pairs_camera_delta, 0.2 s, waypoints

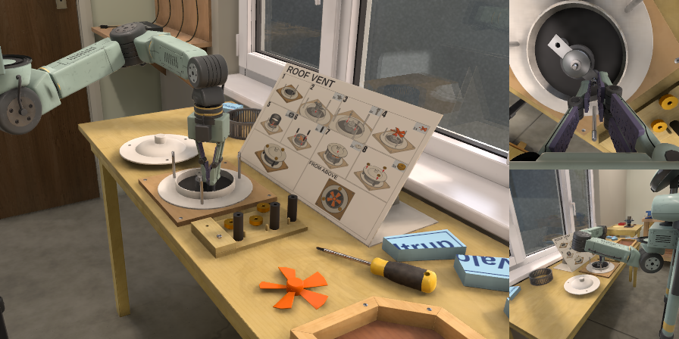R -105 12 1224, -1 91 41, 97 11 -23, 9. Base. Camera 568, 1 -92 -40

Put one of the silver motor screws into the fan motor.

position x=+0 y=+4 z=+2 rotation rx=+0.0 ry=-0.1 rz=+0.1 grip=-9 | base forward=+0 left=+0 turn_left=+0.0
